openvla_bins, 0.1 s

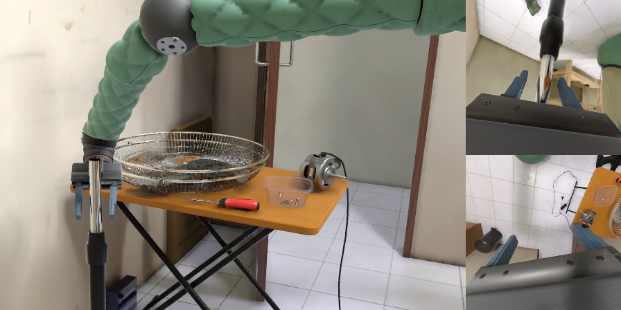R 630 -384 1387, -4 97 24, -100 -2 -9, 110. L -305 129 1215, 9 82 -56, 99 0 15, 60. Camera 1093, 4 -97 -25

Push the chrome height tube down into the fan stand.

128 128 128 128 128 128 255 128 123 127 128 127 128 133
